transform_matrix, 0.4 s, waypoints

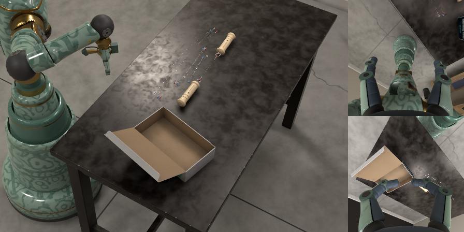R 270 -373 338, 0 0 -100, 0 100 0, 16, tips 0 -15 84, 0 12 84. L 358 -2 377, 0 0 -100, 0 -100 0, 83, tips 0 50 96, 0 -49 97. Camera 150 -1527 1477, 19 62 -76, 97 -25 3
right matrix: -1.000 -0.002 -0.002 0.270 -0.002 1.000 0.001 -0.373 0.002 0.001 -1.000 0.338; gripper: 0.016; thumb: 0.000 -0.015 0.084; index: 0.000 0.012 0.084
left matrix: 1.000 0.001 -0.002 0.358 0.001 -1.000 0.002 -0.002 -0.002 -0.002 -1.000 0.377; gripper: 0.083; thumb: 0.000 0.050 0.096; index: 0.000 -0.049 0.097

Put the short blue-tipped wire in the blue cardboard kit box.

right matrix: -1.000 0.003 0.016 0.273 0.003 1.000 0.027 -0.377 -0.016 0.027 -1.000 0.334; gripper: 0.007; thumb: 0.000 -0.011 0.084; index: 0.000 0.009 0.083
left matrix: 1.000 0.000 -0.002 0.358 0.000 -1.000 0.002 -0.002 -0.002 -0.002 -1.000 0.377
